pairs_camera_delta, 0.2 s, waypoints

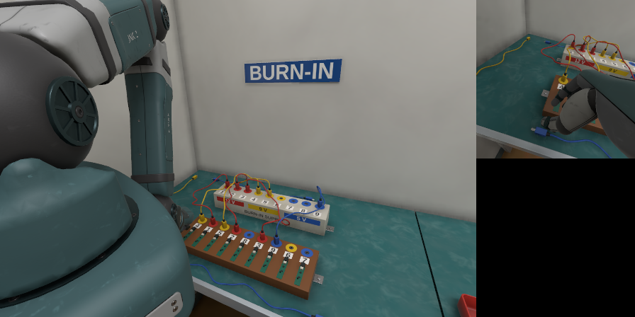R -183 212 650, -38 74 56, 56 -29 77, 15, tips 15 26 124, 15 67 125, 7 44 74. Base. Camera 508, -6 -92 -39

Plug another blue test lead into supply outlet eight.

position x=+0 y=+3 z=-3 rotation rx=+9.1 ry=-0.2 rz=+1.2 grip=-1 thumb thumb_x=+0 thumb_y=+0 thumb_z=+0 index index_x=+0 index_y=+0 index_z=+0 middle middle_x=+0 middle_y=+0 middle_z=+0 | base forward=+0 left=+0 turn_left=+0.0
